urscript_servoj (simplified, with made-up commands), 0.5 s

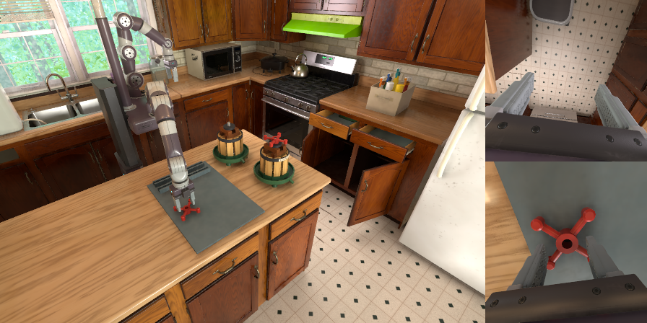R joints 106 68 14 54 0 44 -16, -85 -690 971, 0 1 -100, 100 1 0, 60. L joints 0 2 -6 134 1 50 -1, 318 186 1272, 0 -1 -100, 1 100 -1, 94. Torso joints 899. Base. Camera -373 -1528 1777, 49 66 -57, 79 -61 -3
right: servoj([1.8511, 1.1955, 0.2396, 0.9425, -0.0041, 0.7741, -0.2842])
right: rq_move(93)
left: servoj([0.0048, 0.0300, -0.1040, 2.3378, 0.0106, 0.8734, -0.0233])
left: rq_move(0)
set_torso([0.899])
set_base([0.000, 0.000, 0.0000])

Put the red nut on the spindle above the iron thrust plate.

right: servoj([1.8494, 1.1974, 0.2417, 0.9421, -0.0049, 0.7665, -0.2824])
left: servoj([0.0040, 0.0300, -0.1040, 2.3378, 0.0100, 0.8733, -0.0222])
set_base([0.000, 0.000, -0.0001])
